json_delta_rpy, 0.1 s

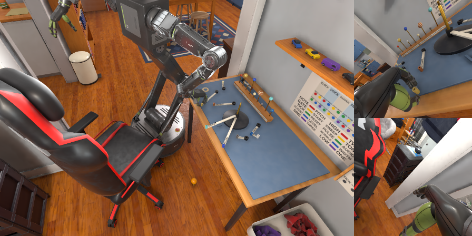R 380 -289 1112, 0 0 -100, 100 0 0, 96, tips 15 -12 123, 21 106 124, 4 106 125, -13 107 122, -28 104 102. L -87 411 730, -21 3 -98, 96 -17 -22, 25, tips 15 -28 124, 24 -67 126, 6 -68 125, -10 -40 62, -22 -40 56. Base. Camera 648 992 1604, -45 -50 -74, -74 67 -1

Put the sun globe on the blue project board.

{"left": {"position": {"x": -0.1, "y": 0.2, "z": 0.6}, "grip": 0.25, "ring": {"ring_x": 0.0, "ring_y": 0.7, "ring_z": 1.6}}}
